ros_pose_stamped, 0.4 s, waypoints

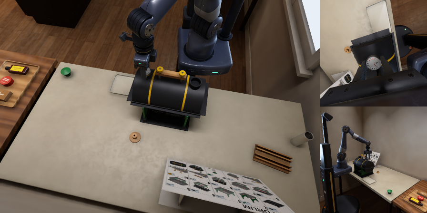R 319 -263 1035, 0 0 -100, -98 18 0, 40. Base. Camera 799 -197 1630, -47 0 -88, -3 100 1
pose: {position: {x: 0.3186, y: -0.2634, z: 1.0346}, orientation: {x: 0.640, y: -0.769, z: 0.001, w: 0.000}}
gripper: {position: 0.0400}
base: {forward: 0.0000, left: 0.0000, turn_left: 0.000}

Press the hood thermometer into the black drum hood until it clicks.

pose: {position: {x: 0.3188, y: -0.2635, z: 1.0343}, orientation: {x: 0.639, y: -0.769, z: 0.001, w: 0.000}}
gripper: {position: 0.0520}
base: {forward: 0.0000, left: -0.0001, turn_left: 0.000}
